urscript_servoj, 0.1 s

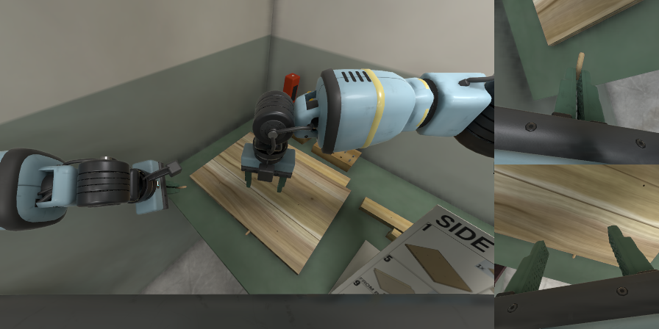R joints 125 21 -103 104 -85 78 -87, 451 -45 126, 0 1 -100, -19 -98 -1, 70. L joints 113 59 -103 134 47 -65 5, 461 202 93, 50 -16 -85, -86 -20 -47, 4. Torso joints 410. Base. Head 0 50. Camera 189 0 522, 64 0 -77, 0 -100 0
servoj([2.1807, 0.3588, -1.8028, 1.8232, -1.4754, 1.3563, -1.5169]) # right
rq_move(93) # right
servoj([1.9646, 1.0273, -1.8045, 2.3376, 0.8273, -1.1325, 0.0874]) # left
rq_move(245) # left
set_torso([0.410])
set_base([0.000, 0.000, 0.0000])
set_head([-0.0015, 0.8736])

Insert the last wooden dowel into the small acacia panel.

servoj([2.1500, 0.3923, -1.8208, 1.7145, -1.4958, 1.3449, -1.5056]) # right
servoj([1.9421, 0.9832, -1.7647, 2.3132, 0.8987, -1.1517, 0.2161]) # left
rq_move(254) # left
set_base([0.000, 0.000, -0.0001])
set_head([0.0003, 0.8726])
